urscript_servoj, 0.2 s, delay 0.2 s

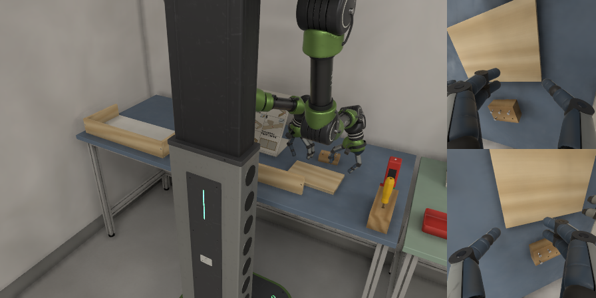R joints 5 7 76 -22 -82 -90, 495 -258 69, 1 31 -95, 4 95 31, 70, tips 0 -44 146, 12 43 147, -12 43 147. L joints -36 24 52 -21 -83 -67, 491 -81 68, -9 -29 -95, 28 91 -31, 69, tips 0 44 145, 12 -43 147, -12 -43 147. Torso joints 772. Base. Camera -880 -494 905, 74 45 -50, 51 -86 -1
servoj([0.0928, 0.1150, 1.3249, -0.3881, -1.4277, -1.5730]) # right
rq_move(114) # right
set_thumb([0.000, -0.044, 0.146]) # right
set_index([0.012, 0.043, 0.147]) # right
set_middle([-0.012, 0.043, 0.147]) # right
servoj([-0.6333, 0.4134, 0.9021, -0.3688, -1.4538, -1.1670]) # left
rq_move(115) # left
set_thumb([0.000, 0.044, 0.145]) # left
set_index([0.012, -0.043, 0.147]) # left
set_middle([-0.012, -0.043, 0.147]) # left
set_torso([0.772])
set_base([0.000, 0.000, 0.0000])

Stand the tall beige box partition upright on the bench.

servoj([0.0921, 0.1227, 1.2836, -0.3898, -1.3972, -1.5596]) # right
rq_move(113) # right
servoj([-0.6331, 0.4298, 0.8434, -0.3708, -1.4149, -1.1519]) # left
rq_move(114) # left
set_base([0.000, 0.000, 0.0001])
